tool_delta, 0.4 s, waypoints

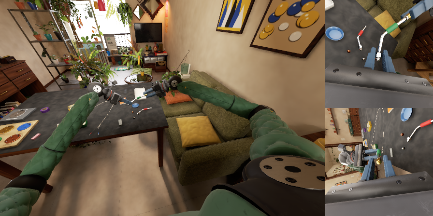R -107 390 626, -90 44 5, 44 87 23, 24. L -226 439 600, 73 63 27, 55 -30 -78, 18. Camera 600, 0 63 78, 100 0 0

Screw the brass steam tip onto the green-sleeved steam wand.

R500500500500500504476 L500500500500500500482
